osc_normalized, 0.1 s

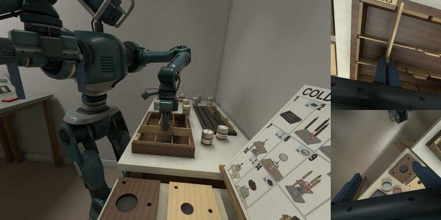R 258 -361 263, -1 0 -100, 26 97 0, 110. L 413 -51 81, 0 0 -100, -36 93 0, 3. Base. Camera 649 -575 347, -39 86 -32, 90 43 5

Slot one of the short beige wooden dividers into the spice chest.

[0.000, 0.000, 0.000, 0.000, 0.000, 0.000, -1.00, -0.001, 0.000, -0.034, 0.000, 0.000, 0.000, 0.99, 0.000, 0.000, 0.000]
